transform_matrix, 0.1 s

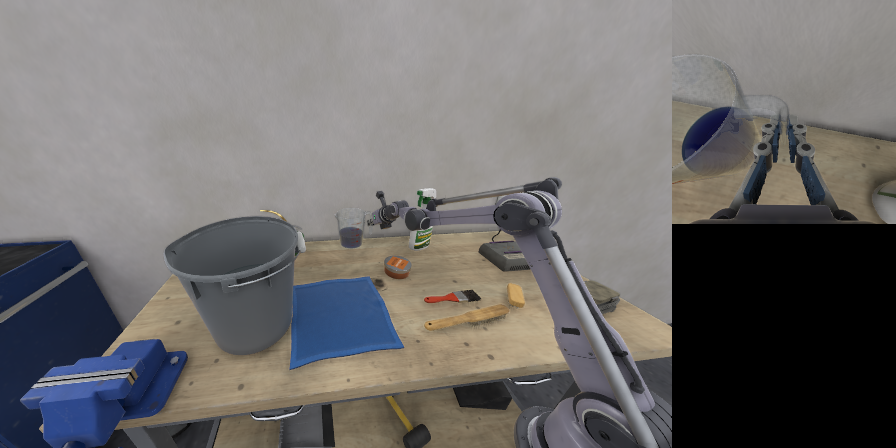R 743 -180 110, 79 -20 -58, -26 -97 -1, 9. Camera 78 430 520, 76 -49 -42, -54 -84 0
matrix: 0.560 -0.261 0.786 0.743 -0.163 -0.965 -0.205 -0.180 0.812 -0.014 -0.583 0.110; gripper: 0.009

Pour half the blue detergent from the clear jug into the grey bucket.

matrix: 0.554 -0.253 0.794 0.740 -0.170 -0.967 -0.189 -0.170 0.815 -0.030 -0.578 0.149; gripper: 0.000
